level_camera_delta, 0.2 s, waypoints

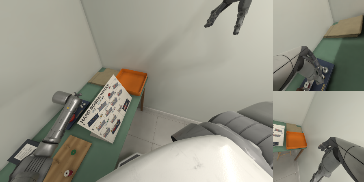R 373 121 476, 0 100 0, -45 0 90, 104, tips 9 -10 133, 25 112 135, 7 113 135, -11 113 131. L -477 645 434, 9 99 5, 58 -1 -82, 6, tips 17 -35 122, 18 -67 124, 7 -47 70, -11 -46 63. Base. Camera 736, 0 76 65, 100 0 0

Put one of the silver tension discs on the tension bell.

R500500500 L499509516501499501494t500497499i500504499m500500500r500500500 B500500500
